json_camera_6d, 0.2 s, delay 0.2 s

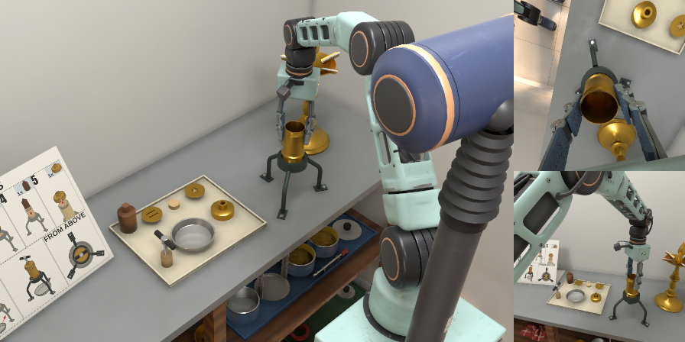R 95 -94 1602, -2 77 63, -98 -16 16, 53. Base. Camera 1145, 2 -77 -64
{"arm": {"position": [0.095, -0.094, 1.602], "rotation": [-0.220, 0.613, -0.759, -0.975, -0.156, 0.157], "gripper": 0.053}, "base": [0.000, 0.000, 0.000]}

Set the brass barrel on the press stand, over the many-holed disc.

{"arm": {"position": [0.096, -0.094, 1.601], "rotation": [-0.807, 0.356, -0.472, -0.590, -0.522, 0.616], "gripper": 0.042}, "base": [0.000, 0.000, 0.000]}
